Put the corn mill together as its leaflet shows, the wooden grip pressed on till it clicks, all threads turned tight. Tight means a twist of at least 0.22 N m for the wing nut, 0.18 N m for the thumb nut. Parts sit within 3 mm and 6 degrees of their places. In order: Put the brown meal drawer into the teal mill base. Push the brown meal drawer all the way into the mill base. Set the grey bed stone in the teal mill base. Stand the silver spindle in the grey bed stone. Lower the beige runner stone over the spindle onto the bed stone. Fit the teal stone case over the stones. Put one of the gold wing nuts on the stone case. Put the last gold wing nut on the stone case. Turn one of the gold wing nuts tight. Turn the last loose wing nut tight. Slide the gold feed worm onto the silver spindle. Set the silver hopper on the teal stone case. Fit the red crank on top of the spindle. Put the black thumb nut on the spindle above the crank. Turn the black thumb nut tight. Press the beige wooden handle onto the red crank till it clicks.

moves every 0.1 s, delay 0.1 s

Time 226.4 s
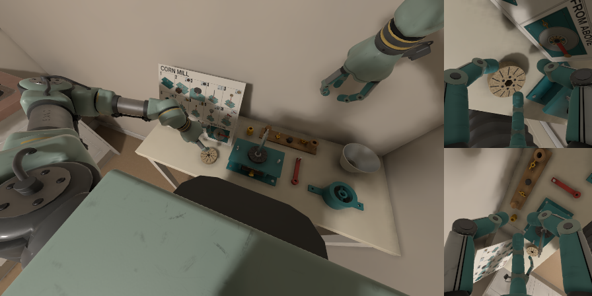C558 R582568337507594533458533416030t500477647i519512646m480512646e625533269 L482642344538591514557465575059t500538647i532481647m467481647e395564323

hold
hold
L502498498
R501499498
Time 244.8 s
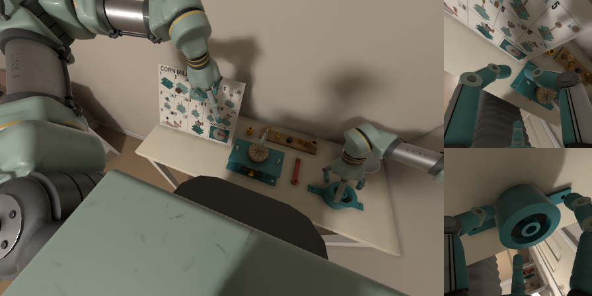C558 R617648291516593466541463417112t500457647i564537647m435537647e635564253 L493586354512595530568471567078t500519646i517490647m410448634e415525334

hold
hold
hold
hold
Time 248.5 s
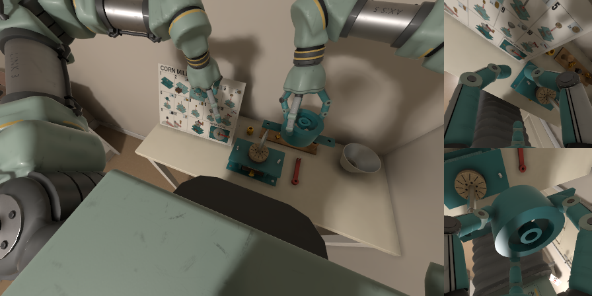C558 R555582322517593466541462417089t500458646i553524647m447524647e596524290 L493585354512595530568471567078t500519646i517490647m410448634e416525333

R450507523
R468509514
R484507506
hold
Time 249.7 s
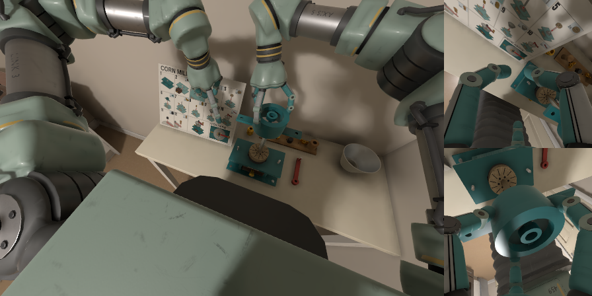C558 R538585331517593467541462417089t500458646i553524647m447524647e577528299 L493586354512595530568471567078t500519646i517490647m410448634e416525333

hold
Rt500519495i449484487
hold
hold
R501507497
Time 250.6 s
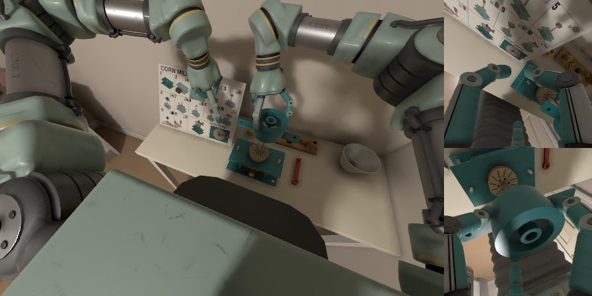C558 R538591330517593467541462417089t500458646i553525647m447524647e578531299 L493586354512595530568471567078t500519646i517490647m410448634e416525333

R501531496i449483486
R501525497
R501519497t500518495
Ri448483486
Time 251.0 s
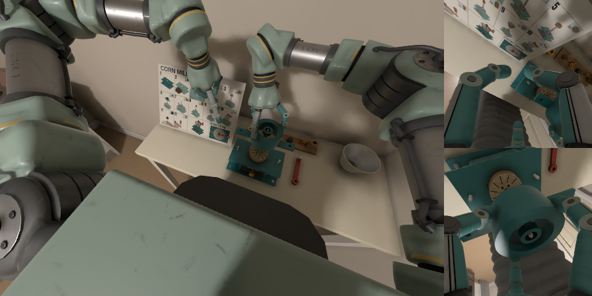C558 R538602329517593467541463416089t500458646i553525647m447524647e580539300 L493586353512595530568471567078t500519646i517490647m410448634e416525333

R500504498
Rm550484487
hold
hold
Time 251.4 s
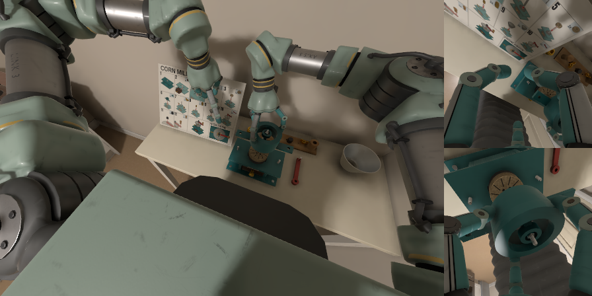C558 R539604329517593467541463416089t500458646i553525647m447524647e580542300 L493586354512595530568471567078t500519646i517490647m410448634e416525333

hold
R500498498499499500500
R500500498
R500502498
R500503498
R501504498
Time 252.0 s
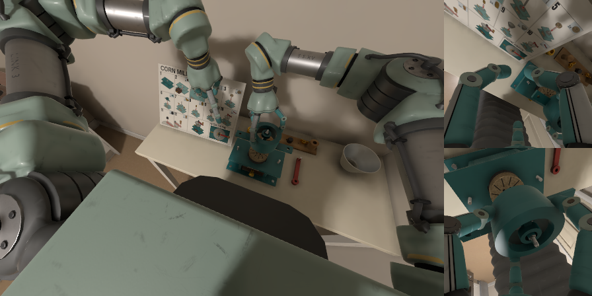C558 R538605329517593467541463417089t500458646i553525647m447524647e580542300 L493586354512595530568471567078t500519646i517490647m410448634e416525333

R501504498
Rt500517496
R501500498
hold
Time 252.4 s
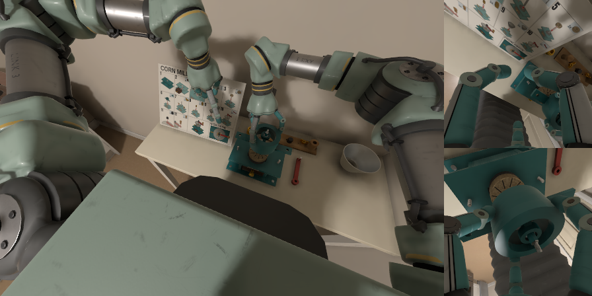C558 R538607329517593467541463417089t500458646i553525647m447524647e580544300 L493586354512595530568471567078t500519646i517490647m410448634e416525333

Ri447483486
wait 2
R500506498
R500516498i447483485
R500528498e497524502
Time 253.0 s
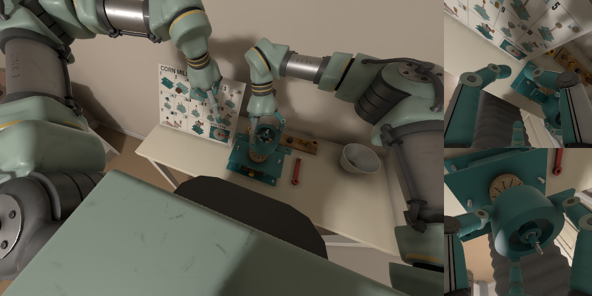C558 R538610329517593467541463417089t500458646i553525647m447524647e580545300 L493586354512595530568471567078t500519646i517490647m410448634e416525333

R500535498e496530501 Le502498500
R501534498m551485487
R501528498
R501520498
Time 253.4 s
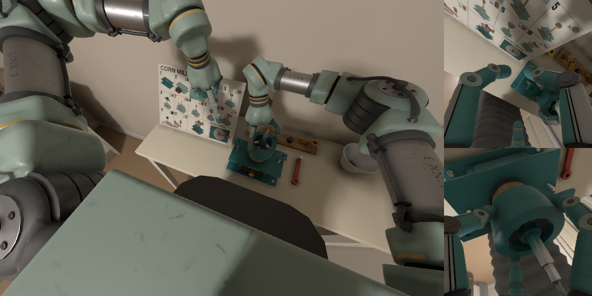C558 R538620329517593467541463417089t500458646i553524647m447524647e580552301 L493585354512595530568471567078t500519646i517490647m410448634e416524333

R500514498
R500507498
hold
Ri447484486
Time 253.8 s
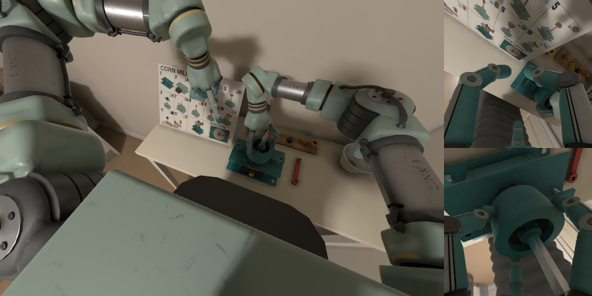C558 R538625329517593467541463417089t500458646i553524647m447524647e579557300 L493585353512595530568471567078t500519646i517490647m410448634e416524333

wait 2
R501498498t500516496i447484485
R501500498
R501502498
R501503499
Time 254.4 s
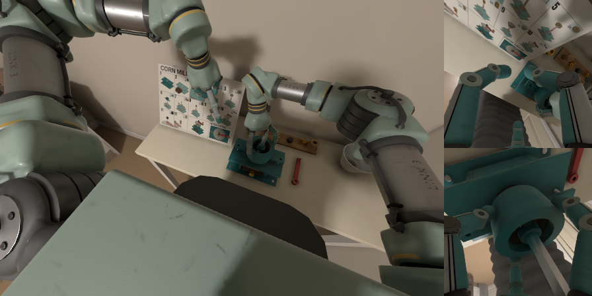C558 R539626329517593467541463417089t500458646i553525647m447524647e579557300 L493585354512595530568471567078t500519646i517490647m410448634e416524333

R500503499
R500504499
R500504498
R500504498
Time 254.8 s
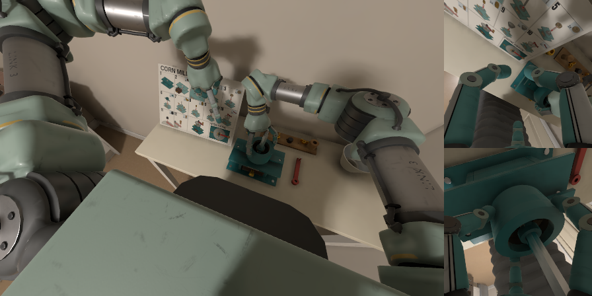C558 R539628329517593467541463417089t500458646i553525647m447524647e579559300 L493585354512595530568471567078t500519646i517490647m410448634e416524333

R500503498
R500503498
R501503498
R501504498
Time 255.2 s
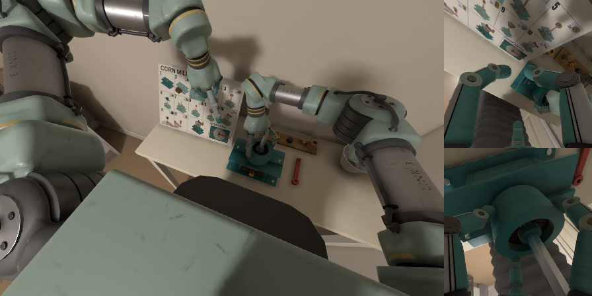C558 R538630329517593467541463417089t500458646i553525647m447524647e579560300 L493585354512595530568471567078t500519646i517490647m410448634e416524333

R501504499
R501504499
R500502499m552486486
R500500498
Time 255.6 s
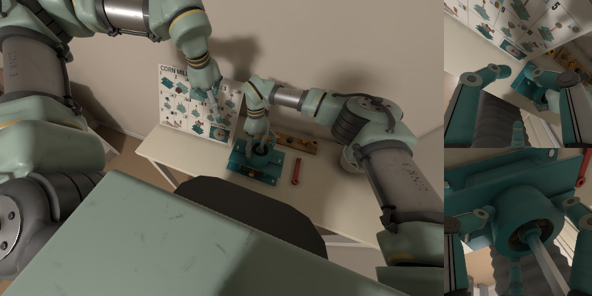C558 R539632329517593467541463417090t500458646i553525647m447524647e578561300 L493585354512595530568471567078t500519646i517490647m410448634e416524333

Ri448484486
Ri448485487
hold
Rt500515497
hold
R500499499
R498499499
R497499500
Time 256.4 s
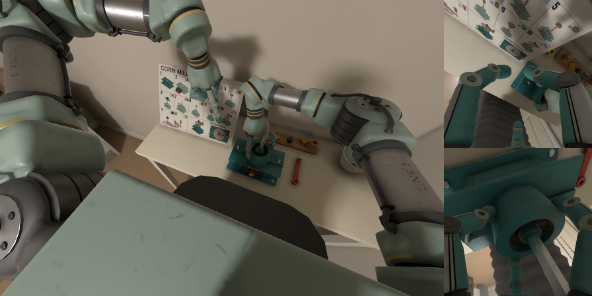C558 R539632329517593467541463417089t500459646i553525647m447524647e578561301 L493585354512595530568471567078t500519646i517490647m410448634e416524333

R496498500i448485487
hold
Ri448485487
hold
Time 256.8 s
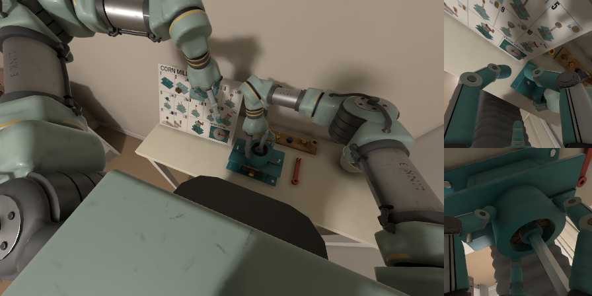C558 R538632330517593467541463417089t500460646i554526647m448526647e577561301 L493585354512595530568471567078t500519646i517490647m410448634e416524333

R498498499
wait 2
Rt500487500i508505501m493504501
Rt500480499i509505500m488507499
Rt500475498i510506500m485508498
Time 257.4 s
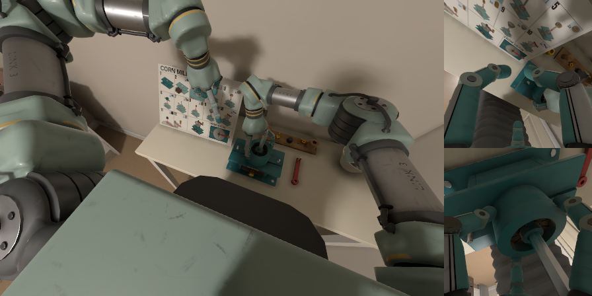C558 R537632330517593467541463417095t500456646i557528648m447527648e576561301 L493585354512595530568471567078t500519646i517490647m410448634e415524333

R500500498500500500500t500493499i511507498m486507497
Rt500506501i508507499m492505499
Rt500512502i503505499m497504500
Ri499503500m500503501
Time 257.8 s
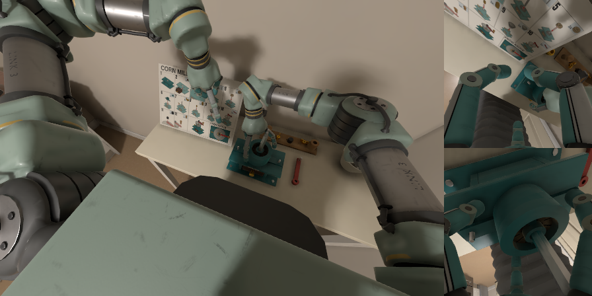C558 R537632330517593467541463417123t500445646i569536647m432536646e577561301 L493585354512595530568471567078t500519646i517490647m410448634e416524333

Rm502502501
Rt500502500
Rt500502500
hold
hold
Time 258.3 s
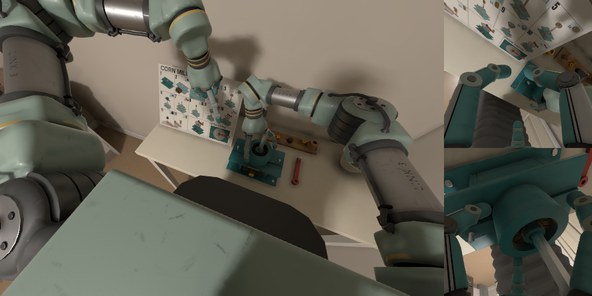C558 R537632330517593467541463417118t500452647i567538647m433538647e577562301 L493585354512595530568471567078t500519646i517490647m410448634e416524333

R498485503t500487500i497499500m504498500 L490498503500499501500
R496469509t500495500i490495500m510494500 L478498508501498502500
R493452514i490495500m510494500 L464498513501497503500
R490442515t500502500i491495500m510495500 L457498515501497503500
R491436513t500501500i491495500m510495500 L458499514501497503500
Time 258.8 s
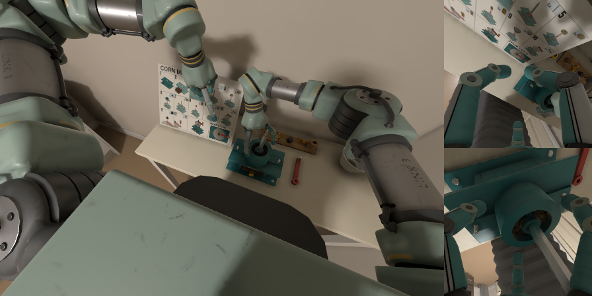C558 R536625332517593467541463417110t500446647i559534647m442533647e574556302 L487585356510595530567471568078t500519646i517490647m410448634e411525331

R494433510i490495500m510494500 L464499512501497502500
R497431507501499501500t500489500i491495500m510494500e487455500 L477498508
R502434507502497502500i491495500m510494500e492456496
R518450512509489505500i490494500m510494500e515469493
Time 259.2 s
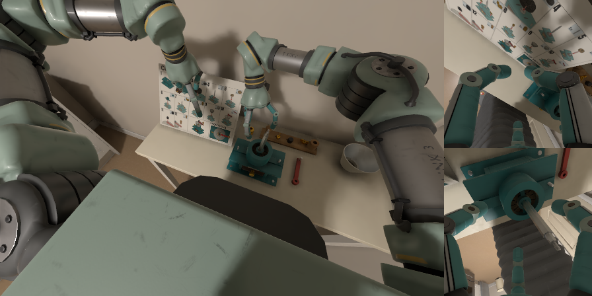C558 R534604337517593467542463417095t500445647i549528647m453527647e571541303 L475585361507595531566472570078t500519646i517490647m410448634e403527326

R536470518516479509500i490494500m510494500
R552486524521470510500i490494500m510494500
R559495526524465510500i490494500m511494500 L501499498
R560500527524463507500i489494500m511494500 L501499498
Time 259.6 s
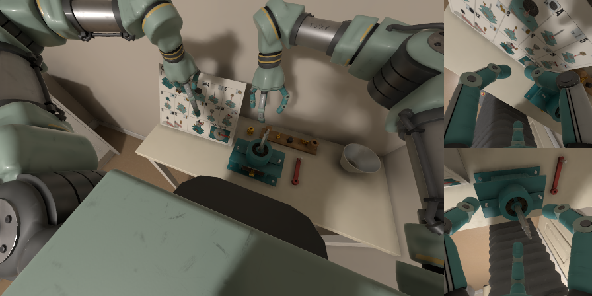C558 R542592343515598483559478422084t500436647i538522647m464521647e581533299 L474586361506595531566472570078t500519646i517490647m410448634e402527326

R558504527523461504500i489494500m511494500
R554512526520460501500i489494500m505497500
R550522524516458498500i495497500m505497500
R542537519509456497500t500502500i498498499m501499499
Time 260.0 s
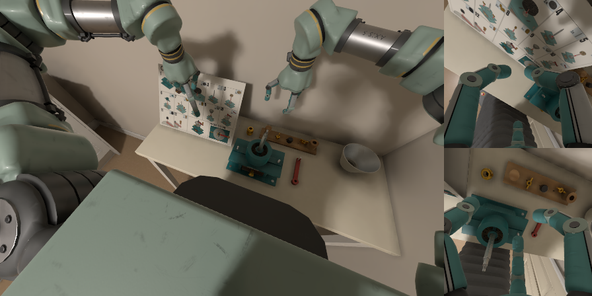C558 R561594353509599514588499452065t500436647i525515647m476514647e601536290 L474586361506595532566472570078t500519646i517490647m410448634e401527326

R534549516502455495500t500517499i490494495m512493495
R524562511493456495500t500509500i498499500m502499500
R515571507487457495500t500514500
R508577504483457496500t500512500
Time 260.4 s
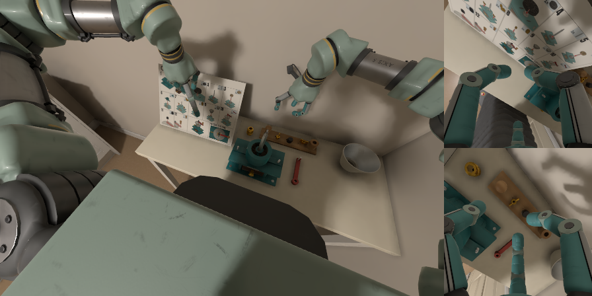C558 R572608360503598522600497499047t500447646i518510645m483510644e608545287 L473586362506595532566472570078t500519646i517490647m410448634e401527326

R504577502483459498500t500512500
R502567500486468499500t500512500
R501554499492479500500t500512500
R501533498496489500500t500512500
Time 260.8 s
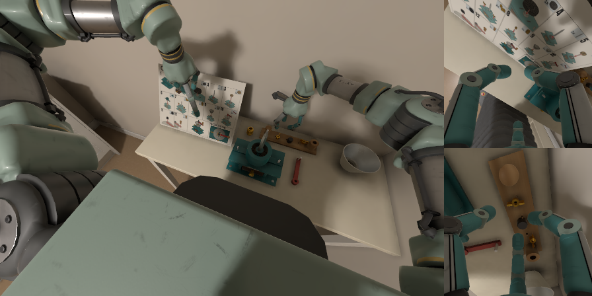C558 R575633361501600503590498543043t500459647i521512647m479512647e597557293 L473586361506595531566472570078t500519646i517490647m410448634e401527325

R501516497t500512500
Rt500509497i487492494m513493494
Rt500519491i474485484m526485484
R500499498t500503499i498499499m502499499
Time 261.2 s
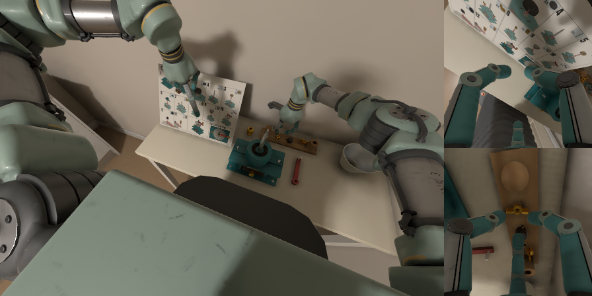C558 R575642360500600500586500551031t500474646i519511646m481511646e593563295 L474586361506595532566472570078t500519646i517490647m410448634e401527325

Rt500498503i510506505m489506505
hold
hold
Rm497502501
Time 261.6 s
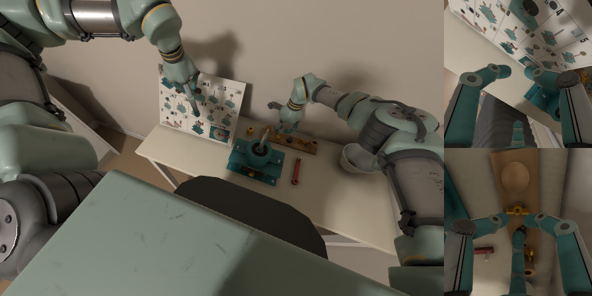C558 R575642361500600500586500551026t500477646i517510646m482510646e593563295 L474586361506595531566472570078t500519646i517490647m410448634e401527325

hold
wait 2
R500503498
R500512498500502500500
R500521497
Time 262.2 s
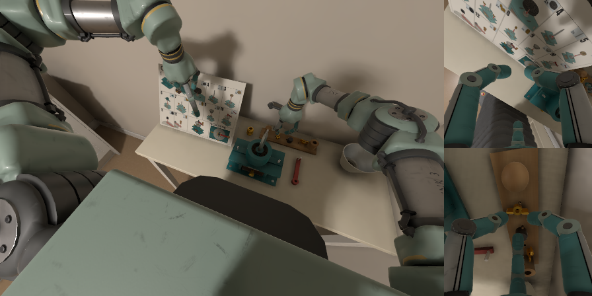C558 R575642361500600500586500551031t500476647i520512647m480512647e592564295 L474586361506595531566472570078t500519646i517490647m410448634e401527326

R500526498501502500500
R500525498
R500523498
R500516497
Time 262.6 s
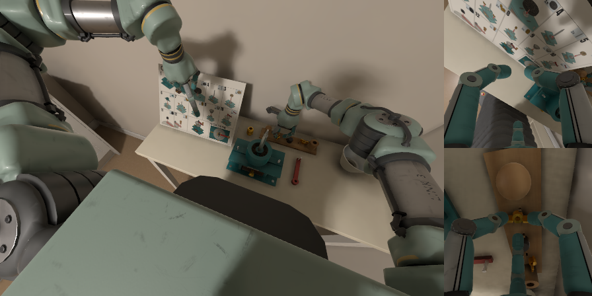C558 R575650361500600500587500550031t500476647i520512647m480512647e590568295 L474586361506595531566472570078t500519646i517490647m410448634e401527326

R500509497
hold
hold
hold
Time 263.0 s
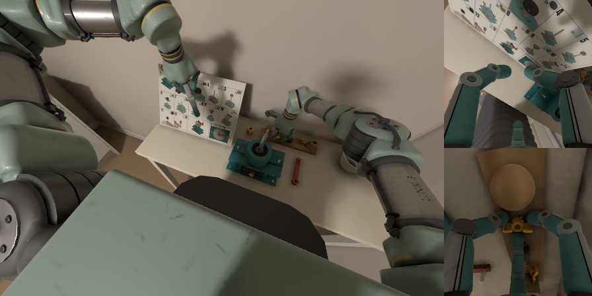C558 R574654361500600500587499550031t500476647i520512647m480512647e589571295 L474586361506595531566472570078t500519646i517490647m410448634e401527326

Rt500505500i496498500m504498500
Ri495497500
Rt500505500m504497500
Rt500505500i495497500m504497500
Rt500505500i495497500m504497500
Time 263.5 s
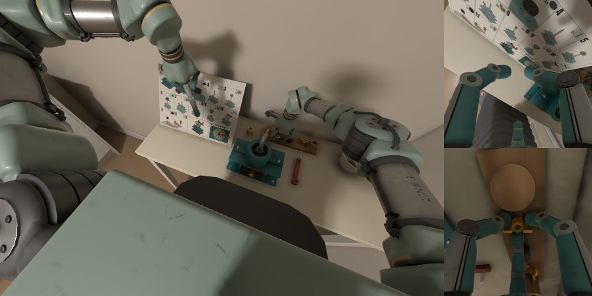C558 R574654361500600500587499550023t500481647i516509647m483510647e589571295 L474586361506595531566472570078t500519646i517490647m410448634e401527326

Rt500505500i495497500m505498500
Rt500506500i494497500m501500500
Rt500506499i499500499
Rt500504498i494497497m506496497
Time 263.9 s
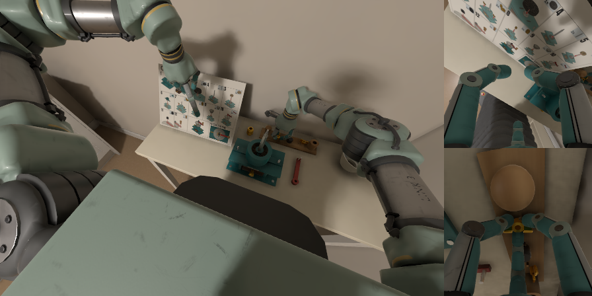C558 R574654361500600500587499550016t500485647i513507648m485509648e589571295 L474586361506595531566472570078t500519646i517490647m410448634e402527326

Rt500508495i488493492m514491492
R501499498t500512493i482489488m520488488
Rt500514493i481489488m520488488
R500497498
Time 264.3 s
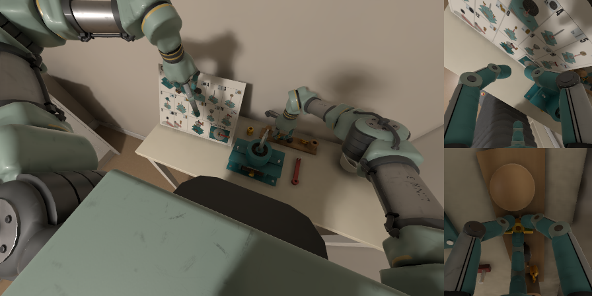C558 R575654361500600500587500550012t500487646i512506646m486508647e589571295 L474586361506595531566472570078t500519646i517490647m410448634e401527326

R500490498t500513493
R499481499500499501500
R493465502500492500500
R484452505500483500500e495475507
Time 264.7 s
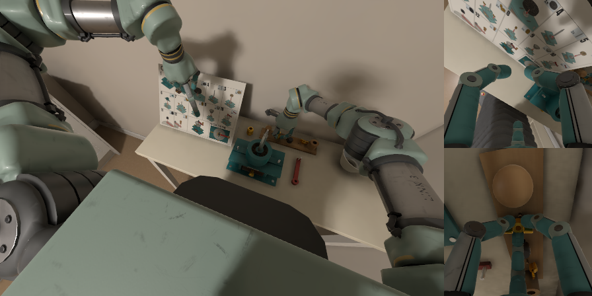C558 R574651361500600500587500550012t500487646i512506646m486508646e590570295 L474586361506595531566472570078t500519646i517490647m410448634e401527325

R471444505500474500500
R460444501500468500500
R449455492500465500500
R440468482500464500500
